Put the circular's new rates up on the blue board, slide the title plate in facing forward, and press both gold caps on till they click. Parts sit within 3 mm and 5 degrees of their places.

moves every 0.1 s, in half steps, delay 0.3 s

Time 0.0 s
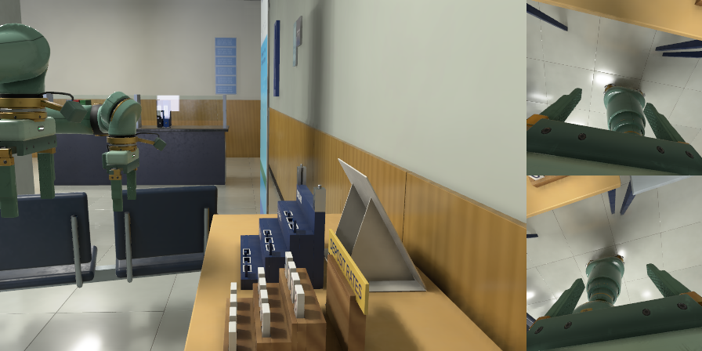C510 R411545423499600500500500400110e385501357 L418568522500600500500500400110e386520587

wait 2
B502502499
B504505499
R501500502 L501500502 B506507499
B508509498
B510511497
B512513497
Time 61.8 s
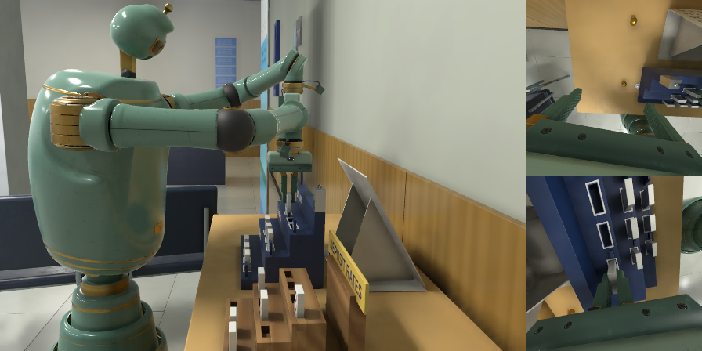C510 R517573550499600500400499496011e484520486 L525535623500600501486500401110e473504668

R499508498
hold
hold
R500502500500500500519
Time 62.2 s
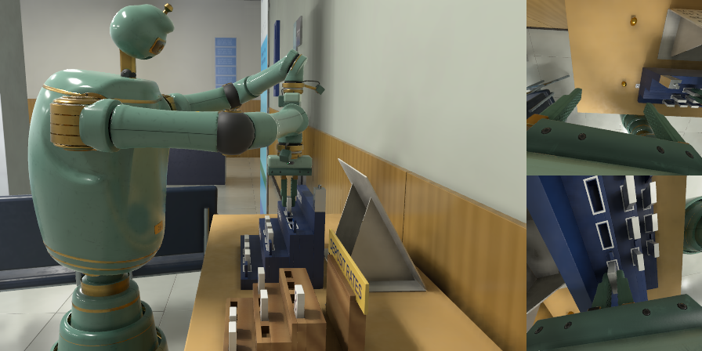C510 R517576550499600500400499496011e484521486 L524535623500600501486501401110e473504668

hold
hold
R497484499
R497462499
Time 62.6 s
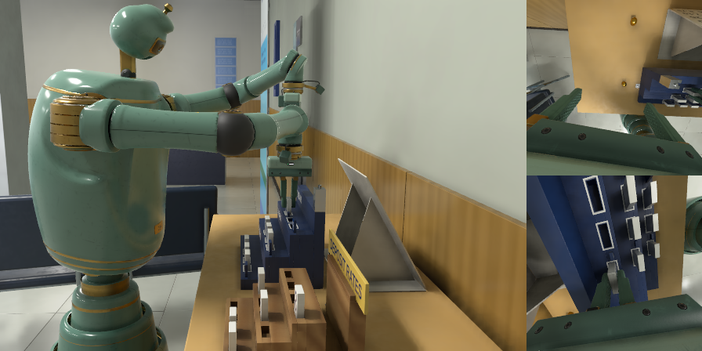C510 R517576550499600500400499496030e484521487 L524535623500600501486501401110e473504668

R493444483
R487432459
R481452431
R475490409
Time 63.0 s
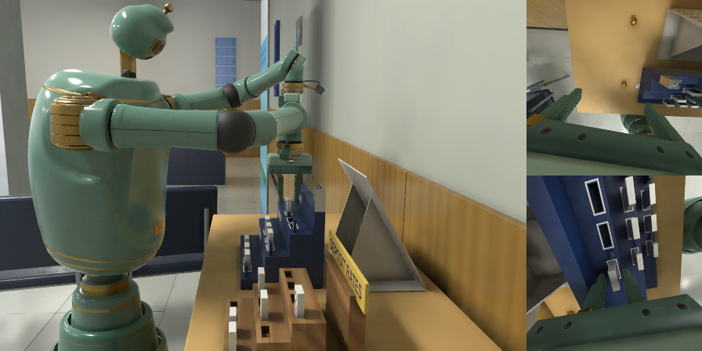C510 R517571550499600500400499496030e484517485 L524535623500600501486500401110e473504668

R471518397500500500500e476520397
R470528395e468526399
R470528395e461522403
R470528395
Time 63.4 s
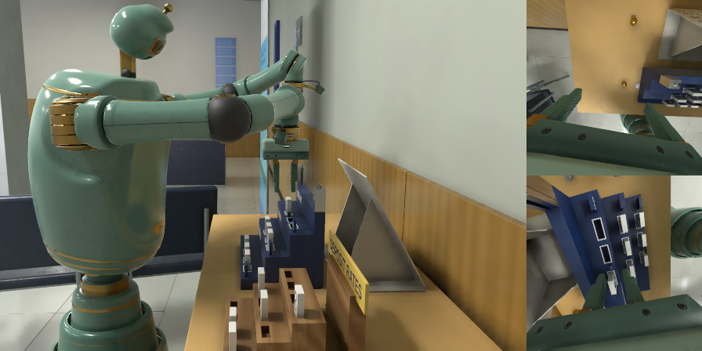C510 R513564534500600500400500496030e480515466 L524535623500600501486500401110e473504668

R470530395
R471530397
R469530396
R470528398
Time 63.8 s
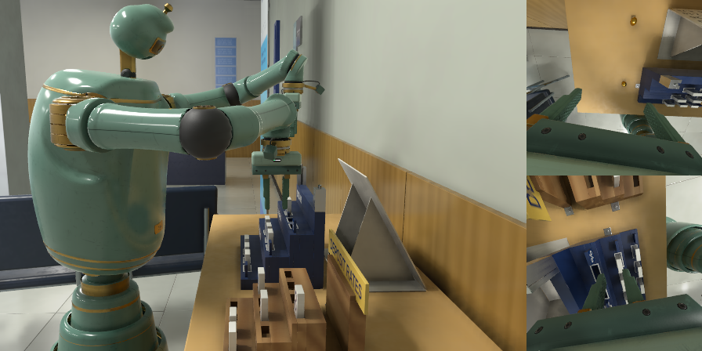C510 R506570512500600501400500496030e470519446 L524535623500600500486500401110e473504668

R470528395
R470528395
R471528397
R471528397
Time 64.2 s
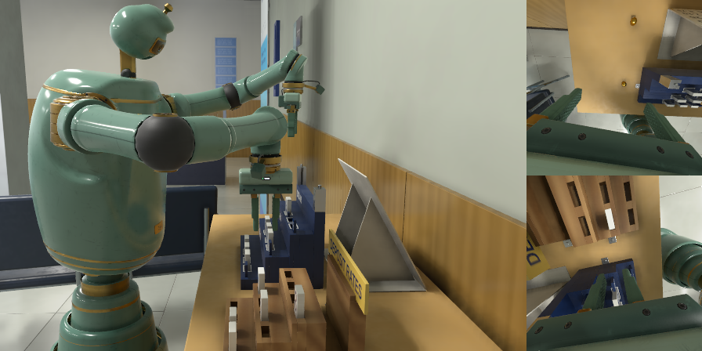C510 R499576490500600501400500496030e454521429 L524535623500600500486500401110e473504668

R470528398
R471526397497500499500
R473532401
R474542407
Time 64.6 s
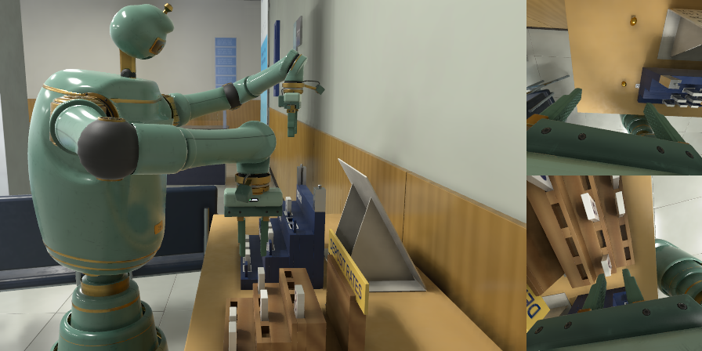C510 R493583467499600501400499496030e436522419 L524535623500600501486500401110e473504668

R481554431
R489568463
R496560489
R499540498
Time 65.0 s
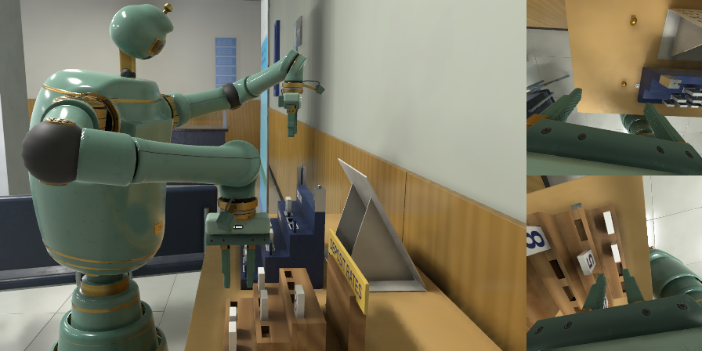C510 R487591447499600500400500496030e423523414 L524535623500600501486500401110e473504668

R500520500
hold
R498500501
R498500501
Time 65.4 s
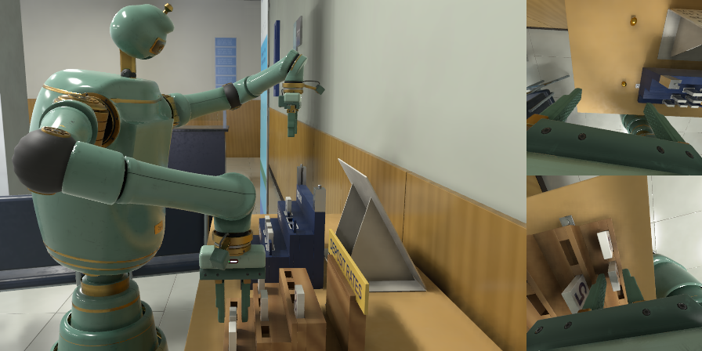C510 R486602444499600500400499496030e423526415 L524535623500600501486501401110e473504668

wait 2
R500498500500500500494
hold
R498498501
R498500501500500500476
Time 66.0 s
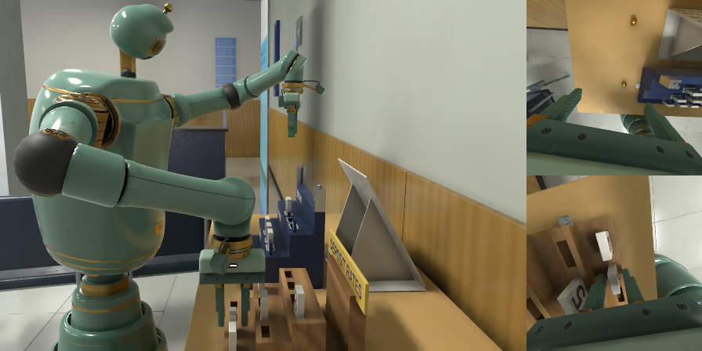C510 R486603444500600500400500496030e423526415 L524535623500600501486501401110e473504668

R498500501
hold
hold
R498496501
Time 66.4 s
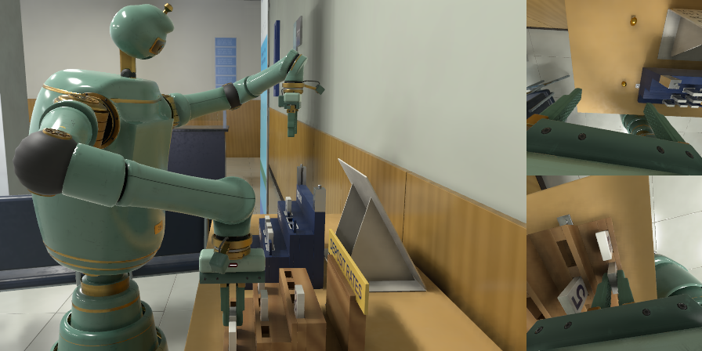C510 R486603444499600500400499496011e423526415 L524535623500600501486501401110e473504668

R498476501
R499452503
R505428518
R512412539
R522426565
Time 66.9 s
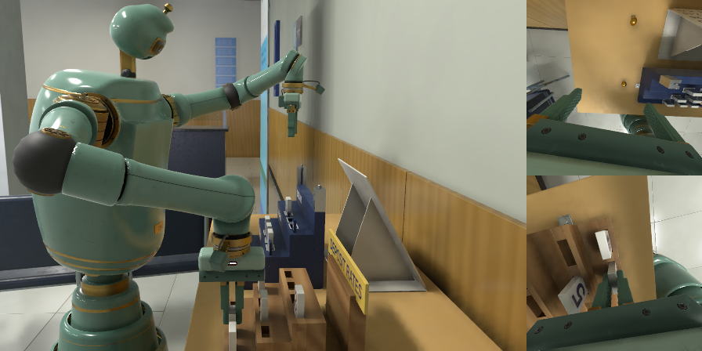C510 R485599444500600500400500496011e422524414 L524535623500600501486501401110e473504668

R530450588
R534466600
R534472604
R534474604
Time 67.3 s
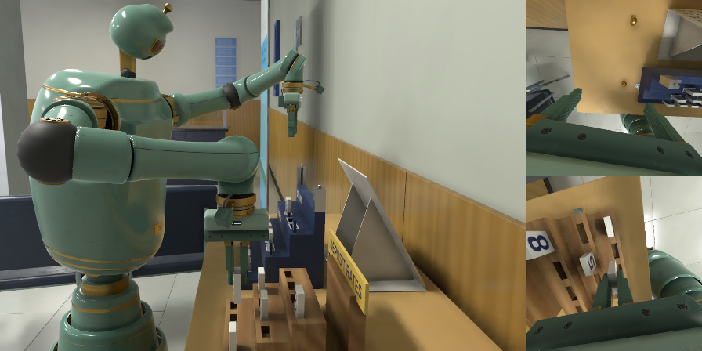C510 R489584455500600500400500496011e431521417 L524534623500600501486501401110e473504668

R534476604
R534476604
R534476604
R533474603
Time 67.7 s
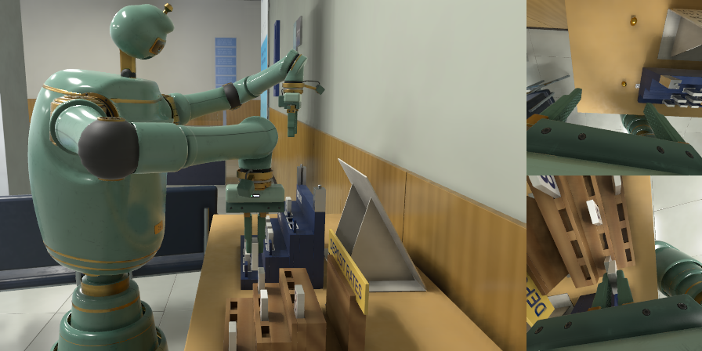C510 R497578477499600499400499496011e450521426 L524535623500600501486501401110e473504668

R533474603
R533476603
R534476604502500499500
R534476604
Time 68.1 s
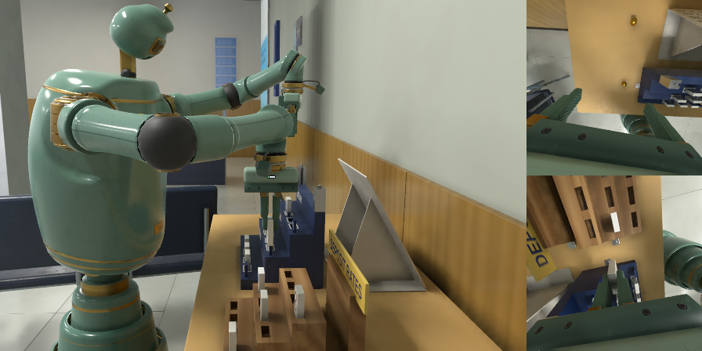C510 R505573499499600499400499496011e467519442 L524535623500600501486501401110e473504668

R534478600
R529490587
R523506567
R512518539
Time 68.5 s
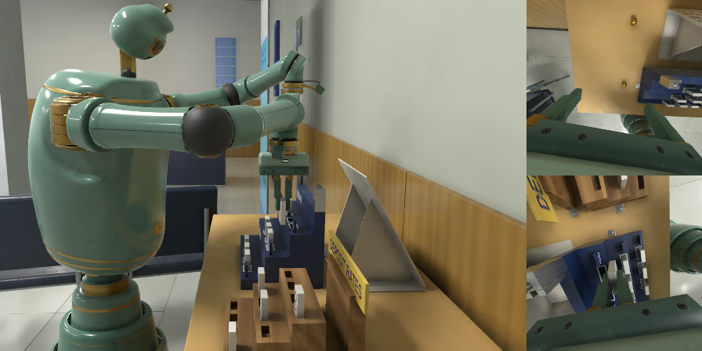C510 R513568522499600499400499496011e479516462 L524535623500600501486501401110e473504668

R504522511
R502514499
R499506498
hold
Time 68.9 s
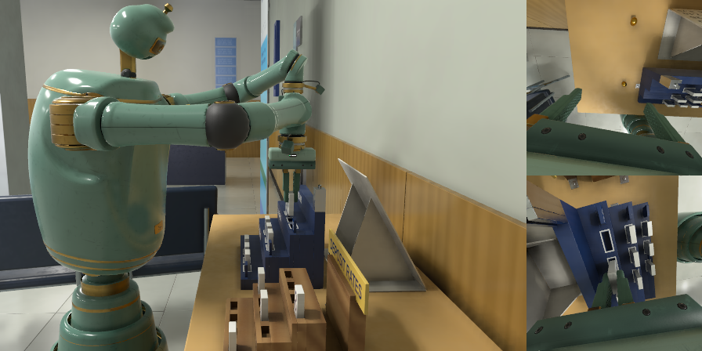C510 R518569534499600499400499496011e482517472 L525535623500600501486501401110e473504668

hold
hold
hold
hold
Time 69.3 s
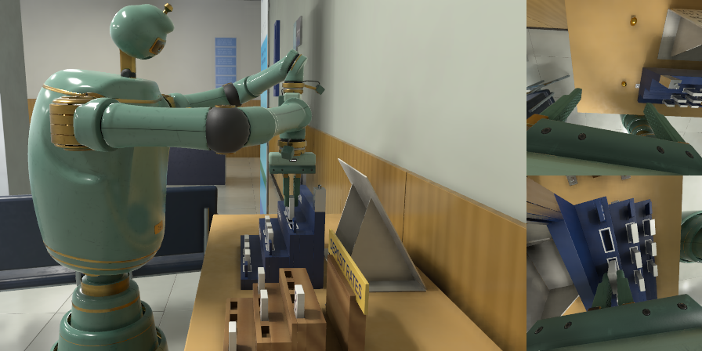C510 R518571534500600500400500496011e482518472 L524535623500600501486501401110e473504668

R501500497
R499500494500502500500
R499502494
hold
R500504500
R500506500
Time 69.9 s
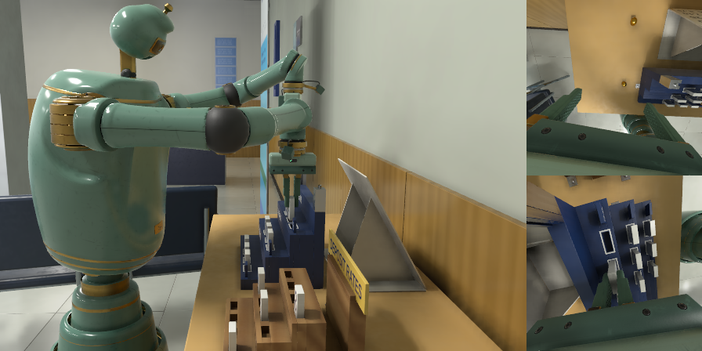C510 R518571533500600500400500497011e481518471 L524535623500600501486501401110e473504668

R499508498
R499510498
R500500500
hold
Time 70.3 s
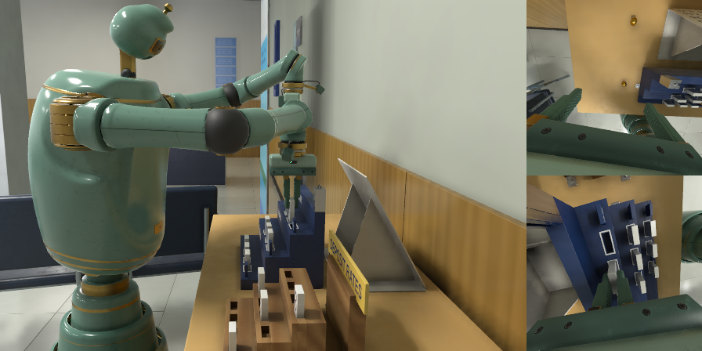C510 R518572533500600500400500497011e481519471 L524535623500600501486501401110e473504668

hold
hold
hold
hold
